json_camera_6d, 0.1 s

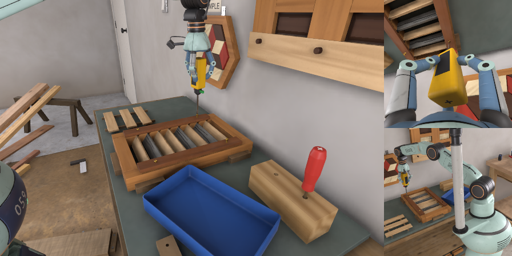R 21 -189 792, 4 88 47, 33 -46 83, 41, tips 0 -26 146, 22 15 144, -27 17 146. Base. Camera 1207, 0 -88 -47
{"arm": {"position": [0.021, -0.189, 0.792], "rotation": [-0.943, -0.121, 0.312, 0.332, -0.455, 0.826], "gripper": 0.041, "thumb": [0.000, -0.026, 0.146], "index": [0.022, 0.015, 0.144], "middle": [-0.027, 0.017, 0.146]}, "base": [0.000, 0.000, 0.000]}

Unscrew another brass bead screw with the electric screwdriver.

{"arm": {"position": [0.021, -0.186, 0.794], "rotation": [-0.942, -0.115, 0.315, 0.331, -0.455, 0.826], "gripper": 0.026, "thumb": [0.000, 0.001, 0.133], "index": [-0.007, -0.004, 0.126], "middle": [0.007, -0.005, 0.124]}, "base": [0.000, 0.000, 0.000]}
